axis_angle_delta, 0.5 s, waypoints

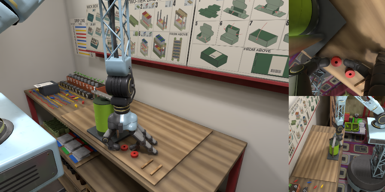R 481 68 793, 0 0 -100, 64 -76 0, 36, tips 0 -31 158, 30 122 159, 0 28 160, -30 122 159. Base. Camera 81 -400 1275, 69 62 -38, 66 -75 -2

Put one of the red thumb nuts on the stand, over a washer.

position: 0.0 0.0 -0.1; rotation: -0.05 -1.00 -0.01 0.1; gripper: 2.5; thumb: 0.0 0.5 0.0; index: 0.0 0.2 -0.2; middle: 0.0 -0.6 0.0; ring: 0.0 0.3 -0.3
base: 0.0 0.0 0.0
